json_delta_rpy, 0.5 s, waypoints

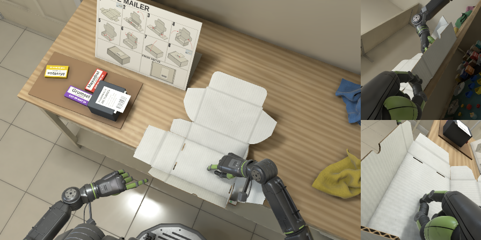R 436 -60 812, -4 -2 -100, 18 98 -3, 0, tips 33 78 95, 29 110 121, 5 40 64, -10 38 58, -22 38 54. L 289 253 793, 60 -36 -71, -36 67 -64, 0, tips 32 -78 95, 29 -109 122, 5 -40 64, -10 -37 59, -22 -37 55. Base. Camera 117 -10 2058, 34 14 -93, 37 -93 0

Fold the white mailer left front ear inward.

{"right": {"position": {"x": -0.5, "y": -1.0, "z": -6.3}, "rotation": {"roll": -1.9, "pitch": 0.4, "yaw": -0.1}, "index": {"index_x": -1.0, "index_y": -2.0, "index_z": 1.0}, "middle": {"middle_x": 0.0, "middle_y": 0.0, "middle_z": -0.1}, "ring": {"ring_x": -0.1, "ring_y": 0.4, "ring_z": 0.6}, "little": {"little_x": -0.1, "little_y": -0.2, "little_z": 0.2}}, "left": {"position": {"x": 35.6, "y": -11.6, "z": -4.0}, "rotation": {"roll": 0.6, "pitch": 0.5, "yaw": -0.4}, "thumb": {"thumb_x": -0.3, "thumb_y": -0.8, "thumb_z": 0.0}, "index": {"index_x": -0.1, "index_y": 0.7, "index_z": -0.1}, "middle": {"middle_x": 0.0, "middle_y": 0.0, "middle_z": -0.1}, "ring": {"ring_x": -0.1, "ring_y": -0.3, "ring_z": 0.0}, "little": {"little_x": 0.3, "little_y": 0.0, "little_z": -0.1}}, "base": {"forward": -0.5, "left": 0.1, "turn_left": 0.0}}
